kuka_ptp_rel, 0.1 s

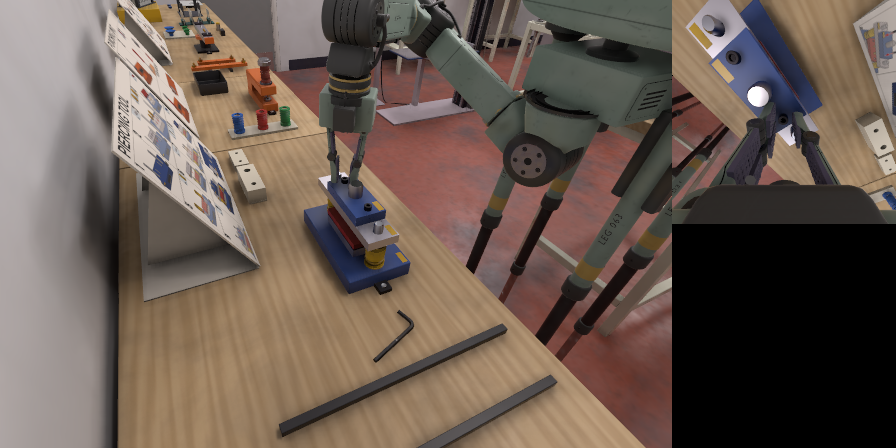R joints 76 117 -69 111 -58 98 167, 619 -86 138, 1 0 -100, 81 -58 1, 21. Torso joints 584. Base. Camera 870 406 477, -33 -69 -64, -91 41 3

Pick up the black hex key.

PTP_REL {A1 -0.38, A2 -0.39, A3 0.80, A4 -0.58, A5 -0.08, A6 1.13, A7 0.24}
SET_torso({t1 -1.3})
